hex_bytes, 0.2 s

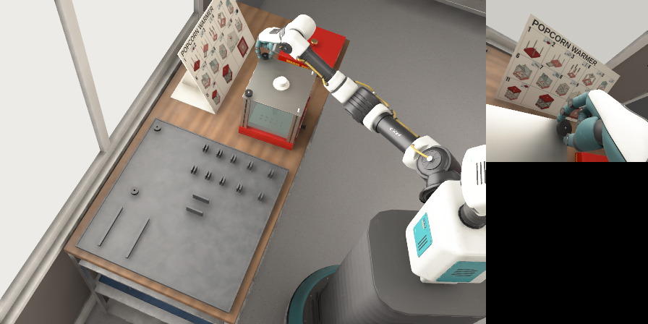R 188 1346 1253, -1 100 1, -77 -2 64, 3, tips 1 35 125, 28 61 125, 7 45 70, -10 42 62, -22 41 56. Base. Camera 1583, 7 86 51, 100 -8 0

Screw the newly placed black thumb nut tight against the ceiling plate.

800800800800800800FE78217F17EB7DD8167FA800800800800800800800800800800800800
